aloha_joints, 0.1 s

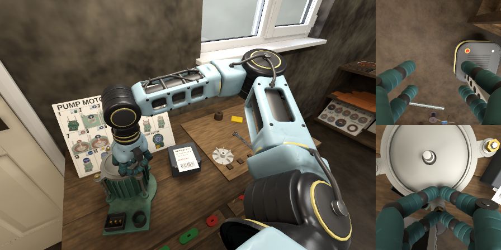R joints 123 56 -114 124 98 -80 162, 422 -194 192, 17 -3 -98, -12 -99 0, 0, tips 18 -7 129, 19 8 129, -19 7 128, -19 -6 128. L joints 129 102 -101 128 -79 115 -60, 303 401 241, 0 0 -100, 0 -100 0, 56, tips 19 36 131, 19 -36 131, -19 -37 131, -19 36 131. Torso joints 621. Base. Head -49 37. Camera 108 -64 575, 52 -60 -61, -76 -65 0
[2.243, 1.780, -1.766, 2.237, -1.377, 2.010, -1.054, 0.50, 0.019, 0.036, 0.131, 0.019, -0.036, 0.131, -0.019, -0.037, 0.131, -0.019, 0.036, 0.131, 2.149, 0.973, -1.991, 2.164, 1.703, -1.403, 2.821, 0.00, 0.018, -0.007, 0.129, 0.019, 0.008, 0.129, -0.019, 0.007, 0.128, -0.019, -0.006, 0.128, 0.621, 0.000, 0.000, 0.000, -0.861, 0.654]

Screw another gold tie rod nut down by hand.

[2.243, 1.778, -1.767, 2.236, -1.376, 2.010, -1.053, 0.50, 0.019, 0.036, 0.131, 0.019, -0.037, 0.131, -0.019, -0.037, 0.131, -0.019, 0.036, 0.131, 2.145, 0.975, -1.996, 2.167, 1.694, -1.398, 2.821, 0.14, 0.019, -0.018, 0.131, 0.019, 0.017, 0.131, -0.019, 0.016, 0.131, -0.019, -0.016, 0.131, 0.621, 0.000, 0.000, 0.000, -0.860, 0.654]
